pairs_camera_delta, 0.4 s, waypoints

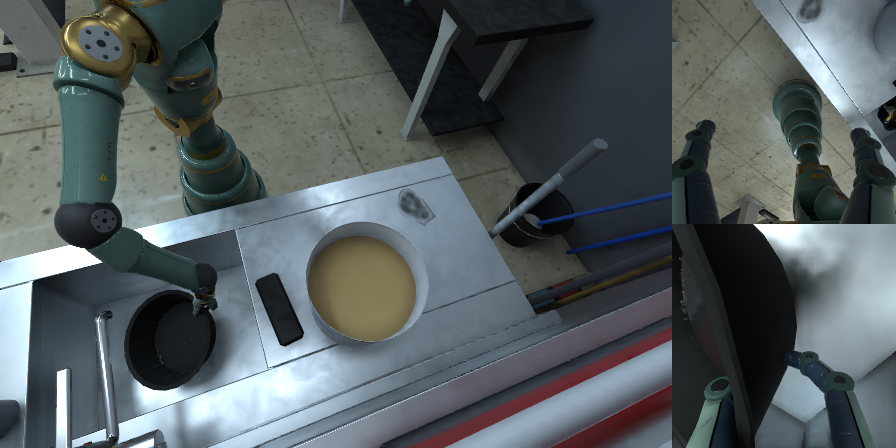R -339 224 851, -25 60 76, 58 -53 61, 0, tips 0 -6 96, 0 3 95. L 136 -397 542, -9 45 89, -43 78 -44, 83, tips 0 50 96, 0 -49 97. Camera 1558, 9 -45 -89

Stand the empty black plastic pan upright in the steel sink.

R: position x=-4 y=+14 z=+38 rotation rx=-1.4 ry=-0.9 rz=+0.3 thumb thumb_x=+0 thumb_y=+31 thumb_z=-31 index index_x=+0 index_y=-34 index_z=-42 | L: position x=+0 y=+0 z=+0 rotation rx=-0.1 ry=+0.0 rz=+0.0
